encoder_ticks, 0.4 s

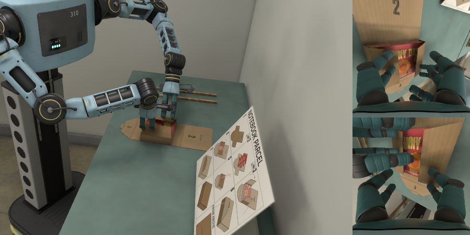R joints 36 -7 -55 74 -125 85 -62, 361 175 81, -27 48 -83, 42 -72 -55, 68, tips 19 -44 131, 19 41 132, -19 43 131, -19 -44 131. L joints 20 81 -50 120 -95 37 -33, 405 237 81, 28 -50 -82, 41 -71 57, 72, tips 19 44 131, 19 -44 131, -19 -43 131, -19 43 131. Torso joints 711. Base. Camera 1022 -718 801, -44 72 -54, 82 56 9
2461,1966,1420,2896,631,3016,1342,68,19,-44,131,19,41,132,-19,43,131,-19,-44,131,2270,2966,1478,3408,969,2474,1675,72,19,44,131,19,-44,131,-19,-43,131,-19,43,131,711,0,0,2048

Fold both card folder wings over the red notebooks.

2467,1952,1305,2961,475,3036,1469,72,19,-44,131,19,44,131,-19,43,131,-19,-43,131,2269,2963,1476,3408,963,2471,1680,72,19,44,131,19,-43,131,-19,-43,131,-19,44,131,710,0,0,2048
